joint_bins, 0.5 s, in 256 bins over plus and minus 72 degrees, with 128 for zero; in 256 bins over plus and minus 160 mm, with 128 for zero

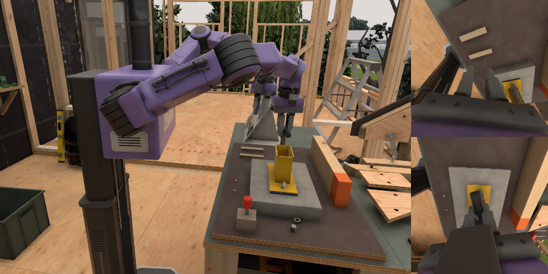R joints 119 9 66 77 -29 -95 -8, 522 8 205, 0 0 -100, 100 10 0, 17. L joints 146 43 33 104 -17 -87 -71, 470 234 213, -12 -15 -98, 79 -61 0, 27. Torso joints 774. Base. Camera 291 -894 504, -4 94 -34, 100 4 1

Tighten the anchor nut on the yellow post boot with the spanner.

144 117 105 128 148 143 215 0 128 128 128 128 128 128 128 74 127 128 128 128
